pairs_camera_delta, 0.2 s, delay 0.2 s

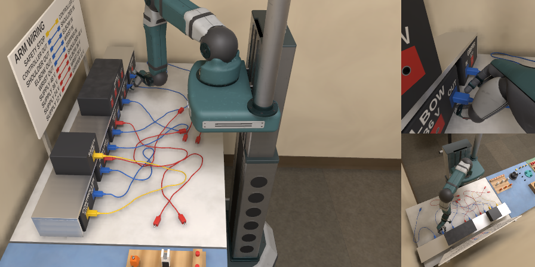R -325 -226 1728, -71 47 53, 8 -68 73, 17, tips 15 24 124, 15 69 125, 7 44 66. Base. Camera 1814, 1 -75 -66

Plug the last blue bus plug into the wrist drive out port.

position x=+4 y=-1 z=-1 rotation rx=+0.0 ry=+0.1 rz=+0.1 grip=+1 thumb thumb_x=+0 thumb_y=+0 thumb_z=+0 index index_x=+0 index_y=+0 index_z=+0 middle middle_x=+0 middle_y=+0 middle_z=+6 | base forward=+0 left=+0 turn_left=+0.0
